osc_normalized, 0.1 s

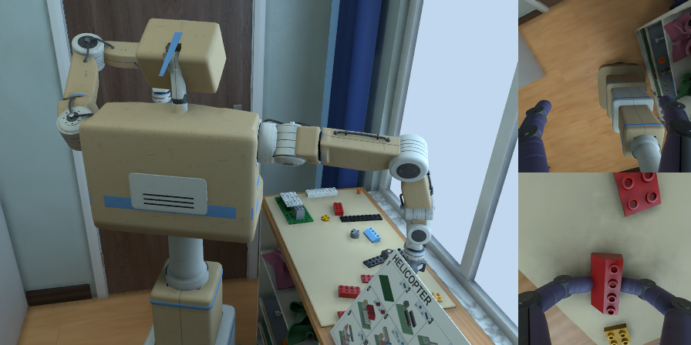R 67 -653 877, 0 0 -100, 96 -29 0, 26, tips 0 -21 128, 0 22 130. L 374 167 1181, 0 0 -100, 0 -100 0, 126, tips 0 75 146, 0 -74 147. Base. Camera -1081 -328 1857, 88 10 -46, 13 -99 3

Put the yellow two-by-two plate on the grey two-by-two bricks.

[0.005, -0.002, 0.003, 0.000, 0.000, 0.000, 0.82, 0.000, -0.019, 0.012, 0.000, 0.031, 0.012, 0.001, -0.002, 0.000, 0.000, 0.000, 0.000, -1.00, 0.000, 0.000, 0.000, 0.000, 0.000, 0.000, 0.000, 0.000, 0.000]
